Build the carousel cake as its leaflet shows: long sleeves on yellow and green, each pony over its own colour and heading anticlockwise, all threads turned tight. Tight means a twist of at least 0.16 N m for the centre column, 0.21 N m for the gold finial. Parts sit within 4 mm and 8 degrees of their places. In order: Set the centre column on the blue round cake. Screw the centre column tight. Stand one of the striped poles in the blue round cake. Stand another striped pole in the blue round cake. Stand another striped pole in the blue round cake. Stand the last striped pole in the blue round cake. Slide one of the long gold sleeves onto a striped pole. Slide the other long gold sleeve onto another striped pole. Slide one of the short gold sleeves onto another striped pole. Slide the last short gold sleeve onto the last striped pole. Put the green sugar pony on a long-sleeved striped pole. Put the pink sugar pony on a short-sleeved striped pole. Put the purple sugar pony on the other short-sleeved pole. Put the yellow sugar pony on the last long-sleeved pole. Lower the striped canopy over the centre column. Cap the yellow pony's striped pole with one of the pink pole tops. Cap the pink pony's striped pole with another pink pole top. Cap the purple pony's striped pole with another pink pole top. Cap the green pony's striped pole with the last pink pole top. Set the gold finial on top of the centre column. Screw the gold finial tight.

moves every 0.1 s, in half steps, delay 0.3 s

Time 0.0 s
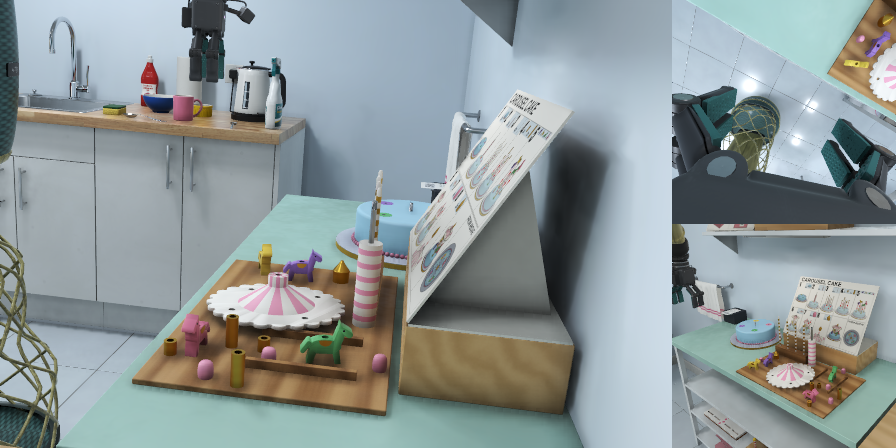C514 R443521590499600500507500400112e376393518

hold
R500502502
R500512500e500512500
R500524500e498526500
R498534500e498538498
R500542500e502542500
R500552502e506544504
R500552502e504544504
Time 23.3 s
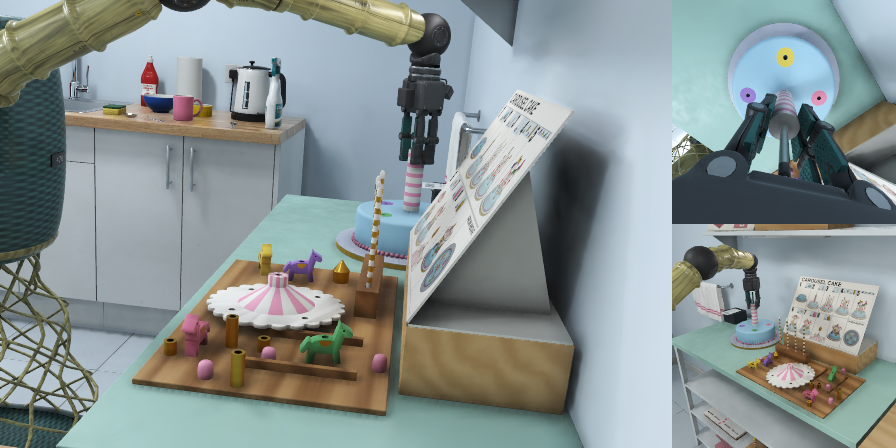C514 R549550599500600501532500405031e439475552

R500500500502604500500e491484526
R500500500502606500500
R500500500500606498500
R500500502500604498500e491486528
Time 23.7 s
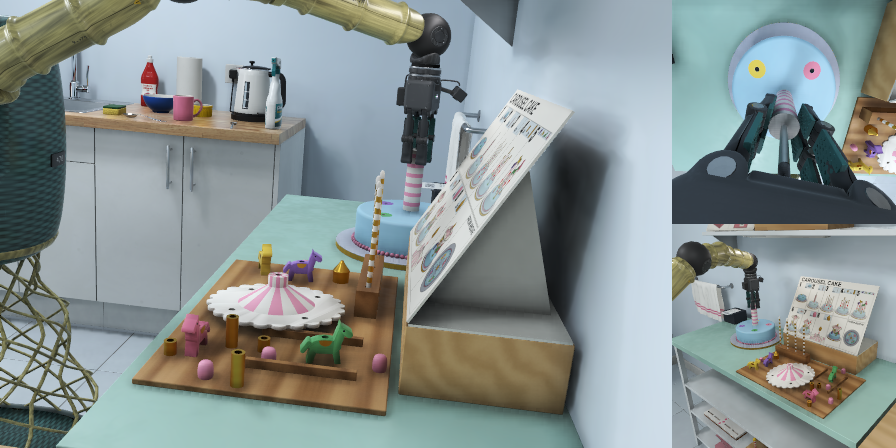C514 R549551599500600500455500411031e437472558

R500500502500604498500
R500500500502604498500
R500500502500606498500
R500500502500606500500
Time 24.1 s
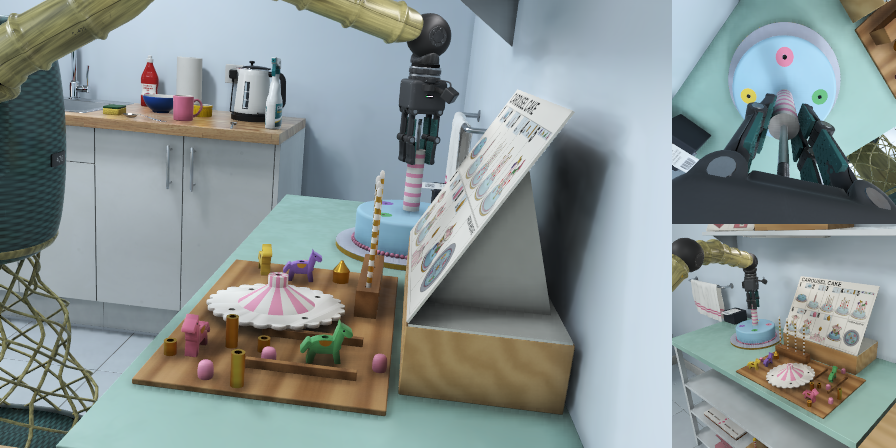C514 R549551599500600500402500480031e435468567

R500500502500598500517e493496532
R500500502500560500500
hold
hold
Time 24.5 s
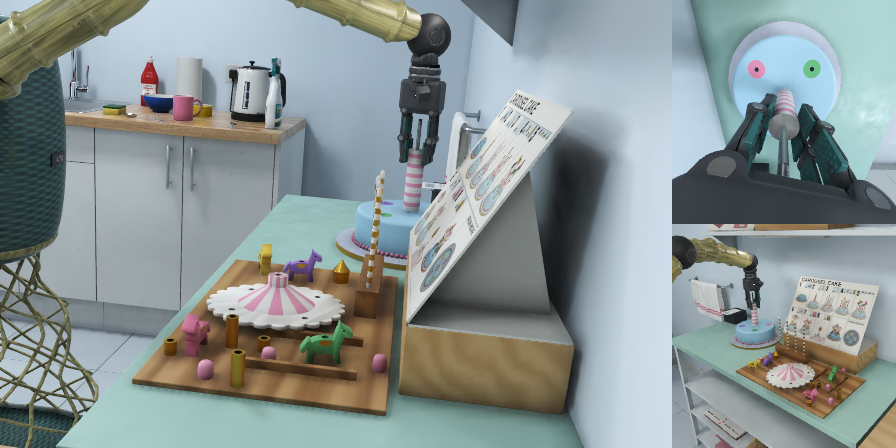C514 R549551599500600501413500549031e434467573

hold
hold
R500498500498456500500
R500498500498412500500
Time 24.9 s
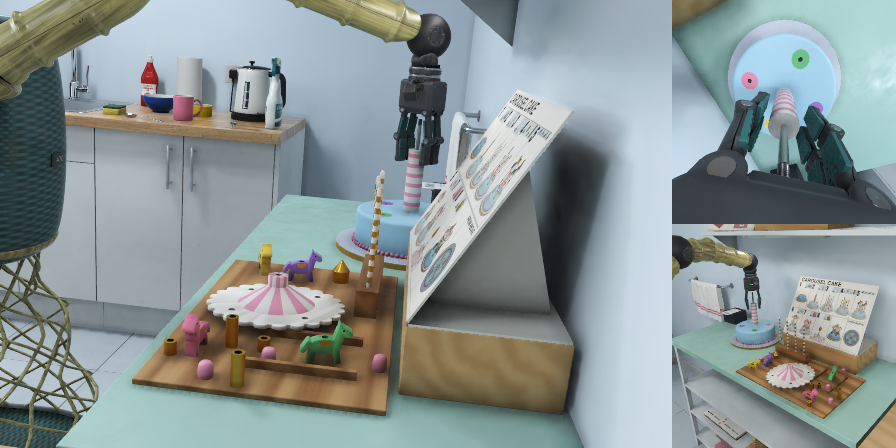C514 R549551599500600501428500570049e433467576

R500500500500396500500
R500502500500396500500e507508458
R498500500500396500500
R498498500500394500500
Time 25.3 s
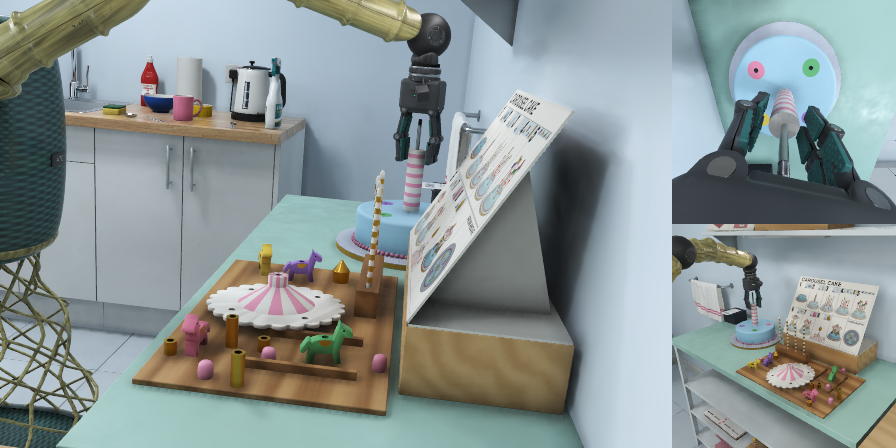C514 R549551599500600500406500534048e434467573

R500498500498394500500
R500500500498396500500e509516464
R500502500500396500500
R500502498500396500500
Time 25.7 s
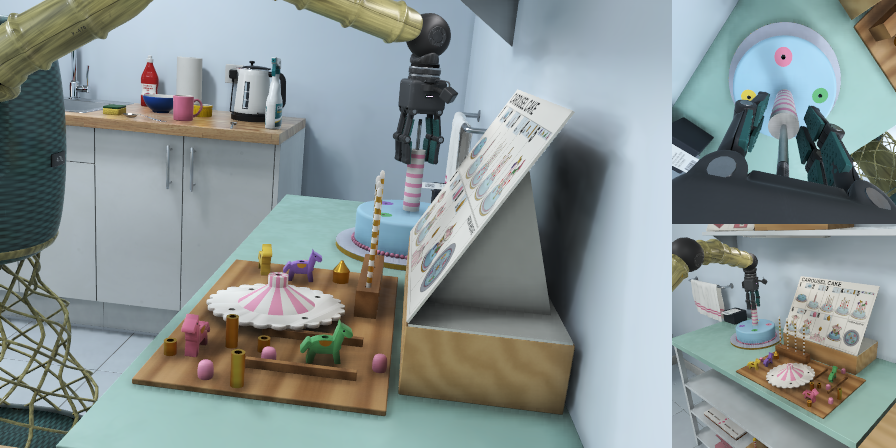C514 R549551599500600500410500455048e436469565

R500498500500396500500
R498498502498396500500e509518470
R500500500498396500500
R500502500500396500500
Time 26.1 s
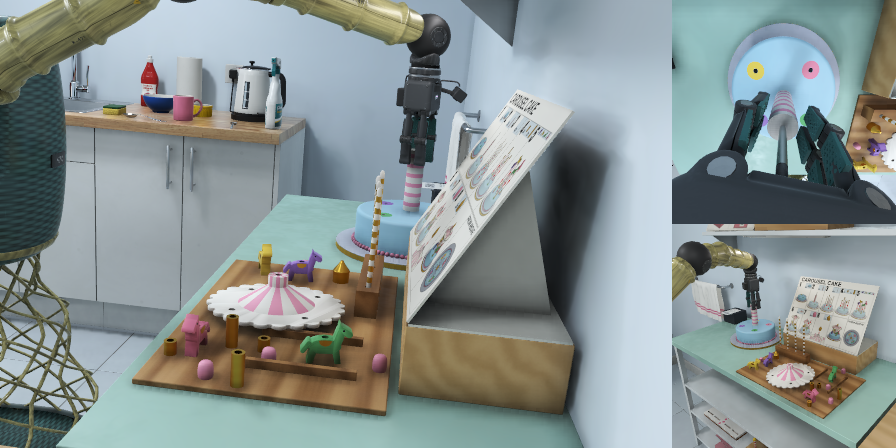C514 R549551599501600500469500405049e437472557

R500500502500394500500
R498500502498394500500e510520476
R500500500498396500500
R500500498500396500500
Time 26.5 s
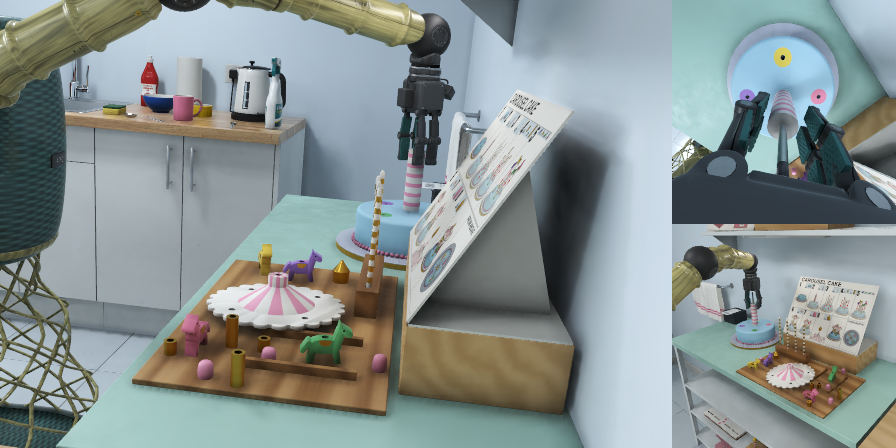C514 R549551599501600501547500412048e439476551

R498500500500396500500e510520478
R498500500498396500500
R500500500498396500500
R500502502498396500500e510524484
